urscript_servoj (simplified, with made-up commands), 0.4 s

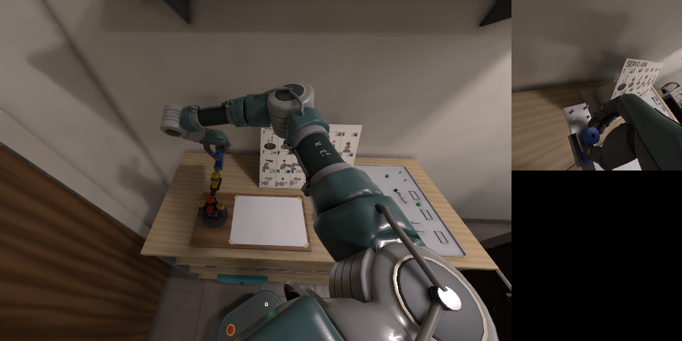R joints 93 22 -106 75 70 -104 136, 621 -147 213, 0 0 -100, 10 -99 0, 22, tips 15 27 124, 25 65 126, 6 63 125, -10 43 56, -22 42 51. Torso joints 771. Base. Head -29 50. Camera 123 -40 688, 56 -31 -77, -49 -87 0
servoj([1.6198, 0.3850, -1.8428, 1.3105, 1.2304, -1.8122, 2.3723])
rq_move(196)
set_thumb([0.015, 0.027, 0.124])
set_index([0.025, 0.065, 0.126])
set_middle([0.006, 0.063, 0.125])
set_ring([-0.010, 0.043, 0.056])
set_little([-0.022, 0.042, 0.051])
set_torso([0.771])
set_base([0.000, 0.000, 0.0000])
set_head([-0.5070, 0.8715])

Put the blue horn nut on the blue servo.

servoj([1.6775, 0.6092, -1.8995, 1.6580, 0.9857, -1.4347, 1.8399])
rq_move(170)
set_thumb([0.015, 0.023, 0.124])
set_index([0.024, 0.071, 0.125])
set_middle([0.006, 0.069, 0.125])
set_ring([-0.010, 0.041, 0.060])
set_little([-0.022, 0.041, 0.055])
set_torso([0.772])
set_base([0.000, 0.000, -0.0002])
set_head([-0.5058, 0.8721])
